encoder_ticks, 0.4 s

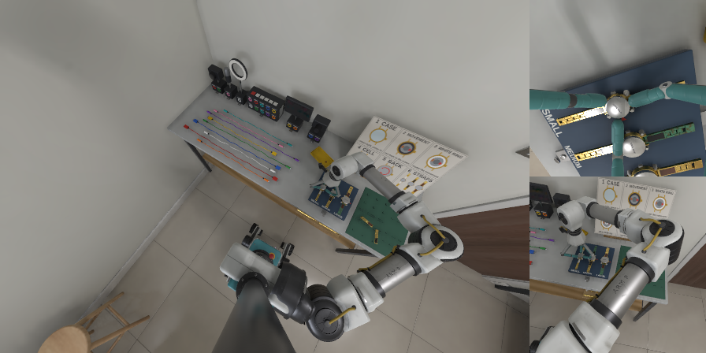R joints 108 38 -111 96 -83 74 -72, 547 -113 3, 0 0 -100, 62 -79 0, 30, tips 0 -22 168, 19 10 167, -19 11 167. Torso joints 254. Base. Camera 136 20 952, 31 18 -93, 49 -87 -1
3272,2476,781,3137,1102,2894,1224,30,0,-22,168,19,10,167,-19,11,167,254,0,0,2048

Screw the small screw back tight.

3259,2480,803,3138,1090,2908,639,22,0,-17,168,15,8,167,-15,9,167,253,0,0,2048
